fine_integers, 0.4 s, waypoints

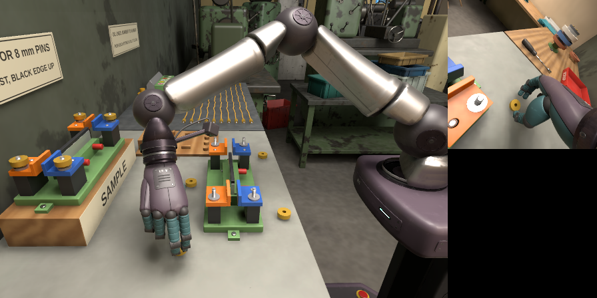R 574 144 41, 0 0 -100, -25 97 0, 36, tips 15 21 124, 23 72 125, 6 72 125, -10 40 66, -21 39 59. Base. Camera 502 531 408, -3 -90 -44, -100 2 1
57423,14355,4060,3948,-31129,-11,3593,1497,2136,12397,2345,7238,12517,634,7219,12545,-978,4028,6596,-2135,3885,5943,0,0,0

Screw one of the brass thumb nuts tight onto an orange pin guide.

57424,14361,1627,3960,-31193,-13,3607,1511,2107,12400,2342,7247,12515,630,7212,12554,-982,4031,6513,-2140,3891,5912,-6,3,0
